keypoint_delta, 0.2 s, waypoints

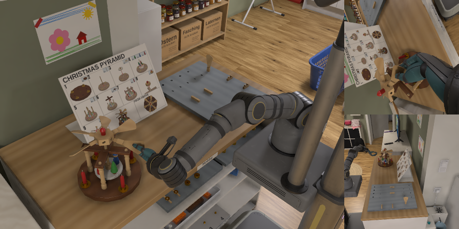R -105 772 786, -77 -10 63, 21 89 40, 0, tips 13 35 104, 20 45 105, 6 46 105. Base. Camera 971, 1 63 78, 100 -1 0

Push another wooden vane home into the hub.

R498494503499506500499506499t502513495i498493497m499493497 B500500500
